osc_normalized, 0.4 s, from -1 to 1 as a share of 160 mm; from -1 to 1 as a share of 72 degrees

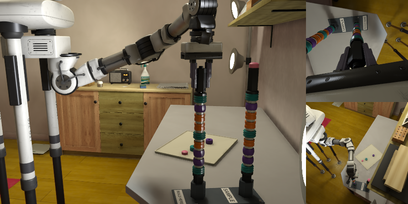R 728 -318 371, 0 0 -100, -98 -19 0, 30. Base. Camera 583 -1172 499, 0 98 -21, 100 -1 -1

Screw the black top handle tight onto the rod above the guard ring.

[0.000, 0.000, 0.000, 0.000, -0.002, -0.405, 0.50, 0.000, 0.000, 0.000]
